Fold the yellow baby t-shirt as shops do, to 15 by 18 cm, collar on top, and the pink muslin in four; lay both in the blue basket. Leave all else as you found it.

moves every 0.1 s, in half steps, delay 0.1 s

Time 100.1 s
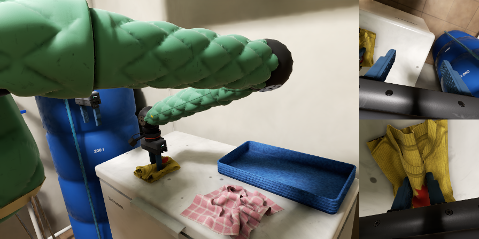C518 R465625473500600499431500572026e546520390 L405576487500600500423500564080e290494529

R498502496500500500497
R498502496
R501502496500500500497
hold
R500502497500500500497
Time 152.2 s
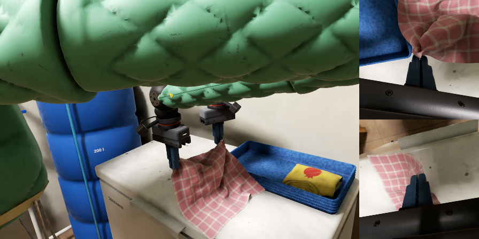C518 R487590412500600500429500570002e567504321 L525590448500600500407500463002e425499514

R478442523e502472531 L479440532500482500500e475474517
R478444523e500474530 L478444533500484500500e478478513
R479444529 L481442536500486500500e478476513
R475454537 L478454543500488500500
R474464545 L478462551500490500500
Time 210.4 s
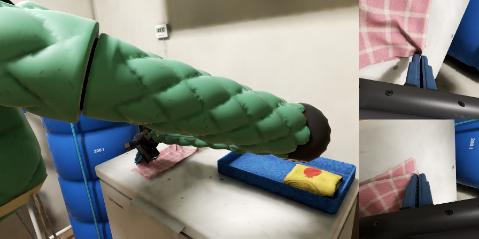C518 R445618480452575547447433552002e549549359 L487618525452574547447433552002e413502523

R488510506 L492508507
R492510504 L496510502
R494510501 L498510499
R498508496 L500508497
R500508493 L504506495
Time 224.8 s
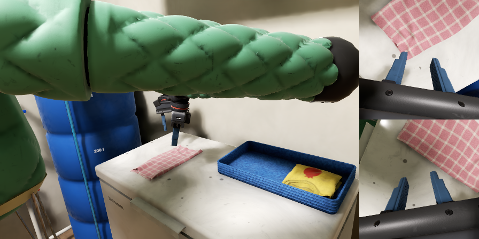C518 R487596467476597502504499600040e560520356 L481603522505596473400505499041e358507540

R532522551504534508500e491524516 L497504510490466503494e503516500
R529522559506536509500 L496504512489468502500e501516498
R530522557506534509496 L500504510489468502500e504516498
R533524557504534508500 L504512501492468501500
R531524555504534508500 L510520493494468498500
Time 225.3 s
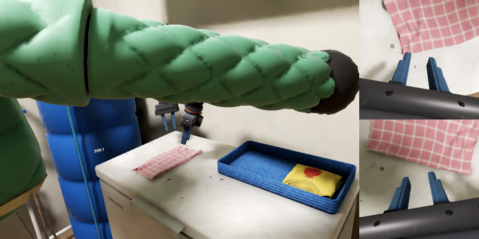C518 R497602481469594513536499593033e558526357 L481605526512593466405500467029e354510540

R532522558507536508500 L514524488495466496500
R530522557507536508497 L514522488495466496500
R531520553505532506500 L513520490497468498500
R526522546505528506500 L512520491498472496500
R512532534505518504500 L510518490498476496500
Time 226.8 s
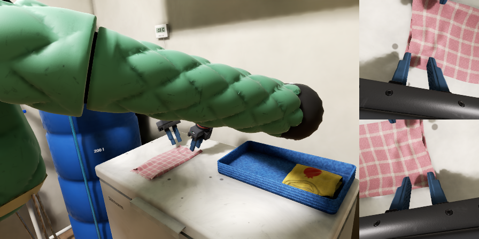C518 R506621504469590530570500571030e550541367 L486621523531590469430500429029e353519539

hold
R498500499 L501500496
R498508499 L499508494
R498512499 L499512494
R498514499 L500514493
R498514499 L500514493
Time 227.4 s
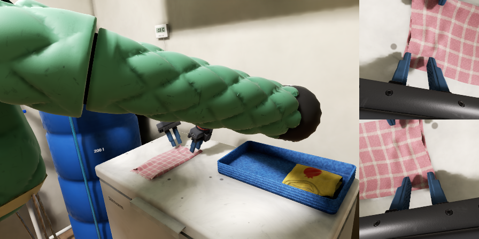C518 R506623505469590530570500571030e550542367 L486623522531590469430500429029e353520538

R498514499 L500514493
R500508500 L502510494
R501504498 L502506494
R500502497 L501502496
L501504496
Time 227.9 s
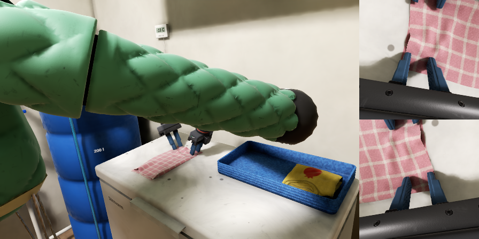C518 R506626505469590530570500571030e549544368 L487627521531590469430500429029e355522538

hold
L500502497
R498502499
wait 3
R498502496500502500497 L499502494500500500497
R496502495 L498502493
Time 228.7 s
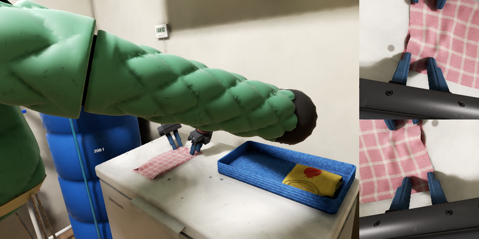C518 R506626505469590531570500571030e549544368 L487627521531590469430500429029e355522538

R496502495500500500500 L496502492502500501497
R495502494500500500497
R495502494 L495502494500500500497
R496502492500500500497 L495504494
R496504492 L495504494500500500497
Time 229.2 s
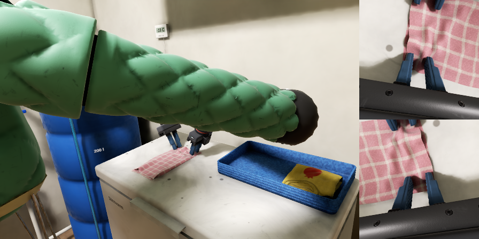C518 R505626505470590531571499571021e549544368 L486627521532590470430501429021e354522538

R496504492499500502497 L496502492
L495502494500500503497
R496504495498500499497 L496504495
L498504496500500500497
R498504496500500500497
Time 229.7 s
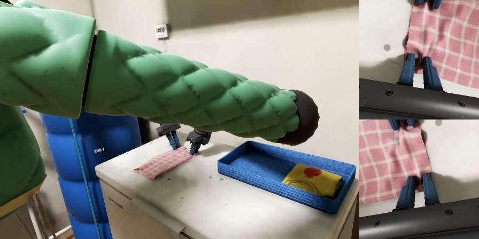C518 R504626504470590531571499571016e549544367 L486627520531590470430500429013e354522538

L498504496500502500497
R499502494499500502497
L498502496500500503497
R498504496500500500497
L498504496502500501497
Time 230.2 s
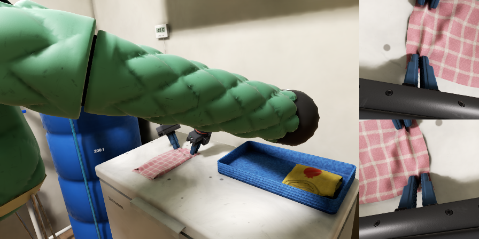C518 R504626504469590531571500571005e549544367 L486627520531590469430500429005e354522538

R498504496498500499497
R498504496 L498504496500500500500
hold
hold
L498502496502500501508
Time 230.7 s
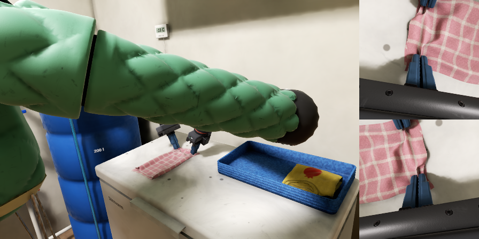C518 R504626504470590531571499571002e549544367 L486627520531590470430501429002e354522538

R499504494500500500508
L500504497
L500504497499500502500
L498502496
hold
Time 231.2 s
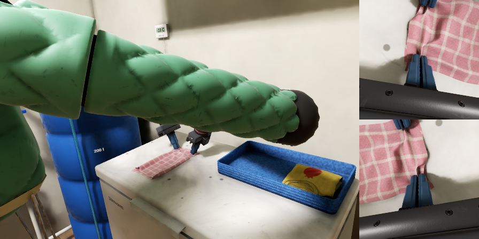C518 R504626504470590531571499571002e549544367 L486627520531590469430500429002e354522538

hold
R499500494 L498500496
R499496494 L498494496
R496486495499498502500 L498486496
R495478494 L496478495
R496472492 L496472495
R496470492 L496470495
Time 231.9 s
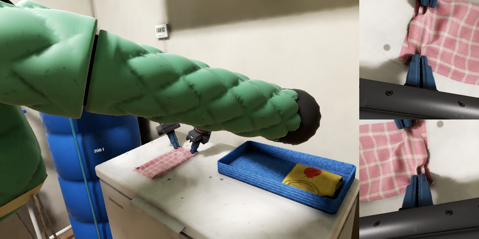C518 R504624503469590530570500571002e550543367 L485625520531590469430500429002e353521538

R496470495 L496470495
R496474495 L496472495
R496474495 L498474496
R498476493 L498476496
R499480494 L498480496
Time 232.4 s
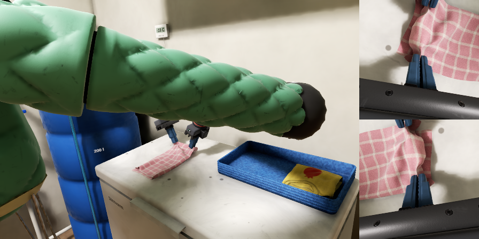C518 R503618502469590531570500571002e551540365 L485618519531590470430500429002e350518539

R498486496 L499486494
hold
L500496497
hold
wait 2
R502500497 L501498496
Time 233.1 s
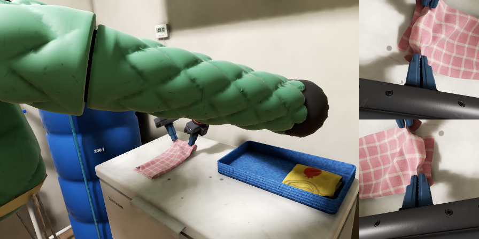C518 R502615502469590530570500571002e552539365 L485615519531590469430500429002e350516539

R504502495 L505502496
R508506493 L508506496
R512508494 L514508495
R514510495 L515510496501500498500
R512512494 L514512495
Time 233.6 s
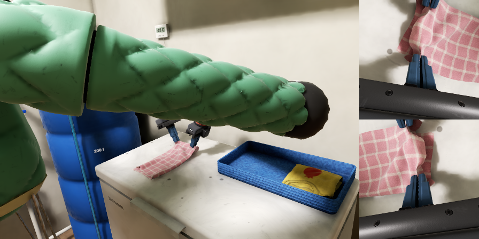C518 R505617502469590530570500571002e552540364 L487617518531590469430500429002e352518539

R509516494 L511514496
R506516495 L508516496e529516494
R505516494 L505516496e529516494
R505514494 L505514496
R504510495 L504510495
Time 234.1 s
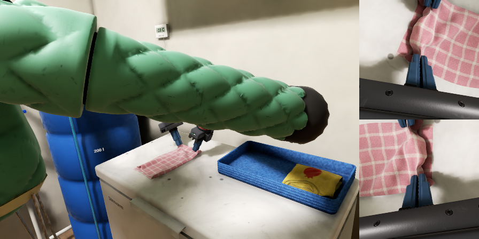C518 R507622501469590530570500571002e551542363 L489622518531590470430500429002e356520538

R502504497 L502504497
R501500498
L500498497
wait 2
R501498496 L501498496
R500500493 L500500493
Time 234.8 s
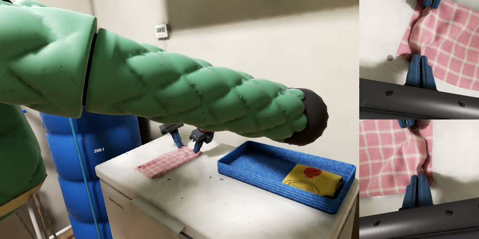C518 R507624501469590530570500571002e551543363 L490624518531590470430500429002e357521538

R500504490 L502502491
R501504488 L503502490
R502504487 L501504488
R501504488 L501504488498498499500
R500504490 L500504490
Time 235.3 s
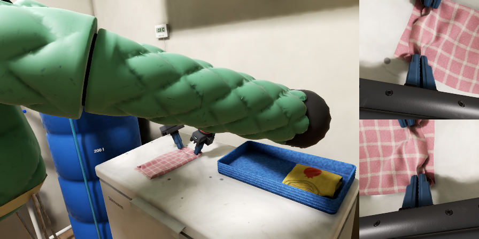C518 R508625499469590531570500571002e551543362 L490625516531590470430500429002e358522538

R500502493 L500502493500500500500
hold
hold
R500498497
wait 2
R500496497500500500490 L500496497500500500490
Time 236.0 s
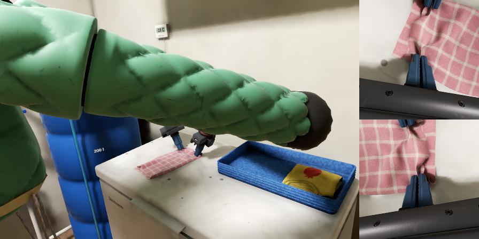C518 R508626498469590530570500571002e551544361 L491626515532590469430500428002e358523538

R500498497 L500498497
R500500497 L501500496
R500502497 L501502496
hold
hold
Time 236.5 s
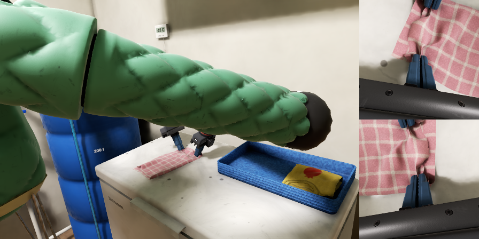C518 R508626498469590531570500571002e551544361 L491626515532590469430500428001e358523537

R498500499500500500510 L500500497502500501510
R500500497500500500506 L500500497502500501506
R501498498500500500508 L501498498500500500508
R503498500 L503498500
R502498501500500500508 L502498501
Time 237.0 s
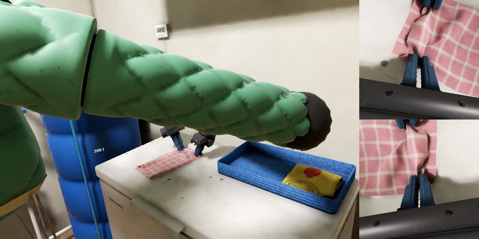C518 R508626498469590531570500571006e551544361 L491626515532590469430500428009e358523537

R502500501 L502498501500500500504
R503500500 L503498500500500500508
R503498500500500500504 L503498500
R504498501500500500507 L503498500
L503498500502500501503
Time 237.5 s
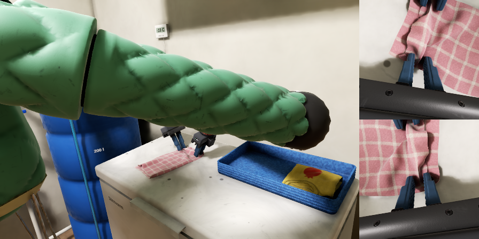C518 R509626499468590530570500571021e551544362 L492626516532590469430500428017e359523537

R503498500500500500504 L503498500502500501507
R502498501 L502498501
R502500501500500500504 L502498501500500500504
R502500501 L503498500
R503498500 L503500500
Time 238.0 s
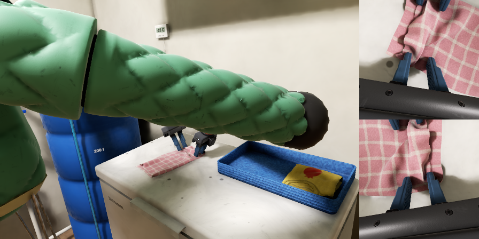C518 R510626500468590530570500571028e551544362 L493626517532590469430500428028e359523537

L503500500
R501500498
hold
hold
R500496497 L500494497
R500492497 L500490497
